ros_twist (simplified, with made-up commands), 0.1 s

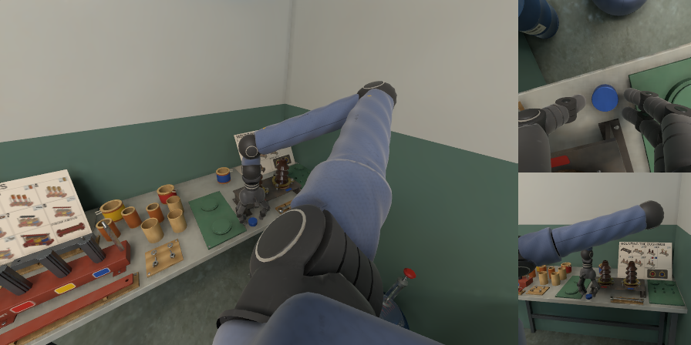R 331 -612 29, -1 1 -100, 82 57 0, 54, tips 0 -39 176, 15 37 178, -15 38 178. Base. Head -68 32. Camera 85 -92 642, 32 -78 -53, -93 -38 0

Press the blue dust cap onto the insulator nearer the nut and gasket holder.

twist: {linear: {x: 0.005, y: 0.007, z: -0.046}, angular: {x: 0.00, y: 0.00, z: 0.00}}
gripper: {position: 0.054}
thumb: {thumb_x: 0.000, thumb_y: 0.000, thumb_z: 0.000}
index: {index_x: 0.000, index_y: 0.000, index_z: 0.000}
middle: {middle_x: 0.000, middle_y: 0.000, middle_z: 0.000}
cmd_vel: {linear: {x: 0.000, y: 0.000}, angular: {z: 0.00}}
head: {pan: 0.00, tilt: 0.00}
